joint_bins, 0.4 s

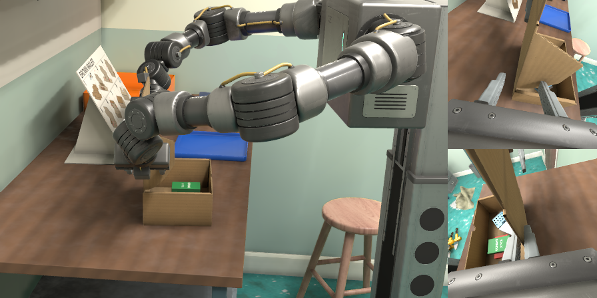R joints 80 35 -98 93 -29 20 65, 564 -54 142, 2 82 -57, 100 -4 -2, 8. L joints 80 43 -96 86 -39 34 51, 568 154 140, -5 -81 -59, -100 4 2, 60. Torso joints 743. Base. Camera 521 1539 653, -8 -94 -32, -100 8 4

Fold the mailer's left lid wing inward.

128 128 128 128 128 128 128 19 126 115 133 127 129 120 136 46 128 128 128 128
